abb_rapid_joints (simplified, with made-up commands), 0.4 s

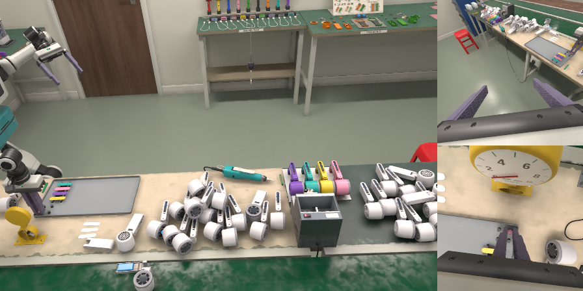R joints 92 66 -92 70 -89 90 -85, 497 -514 777, 0 0 -100, -100 1 0, 14. L joints 108 50 -70 117 89 -78 39, 492 111 1045, 60 -38 -71, -54 -84 0, 128. Torso joints 205. Base. Camera 1261 -1424 1752, -3 79 -61, 100 -1 -6
T_ROB_R: MoveAbsJ [92.5,65.6,-92.4,69.9,-89.3,90.2,-85.0], v10, fine, tool0;
T_ROB_R: g_MoveTo 14.2;
T_ROB_L: MoveAbsJ [107.8,50.3,-70.0,117.2,88.5,-78.2,39.0], v10, fine, tool0;
T_ROB_L: g_MoveTo 128.0;
Set_torso [204.6];
Set_base [0.0,0.0,0.0];

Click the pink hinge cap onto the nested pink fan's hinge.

T_ROB_R: MoveAbsJ [93.2,65.6,-92.1,70.0,-89.3,91.1,-85.0], v10, fine, tool0;
T_ROB_R: g_MoveTo 9.7;
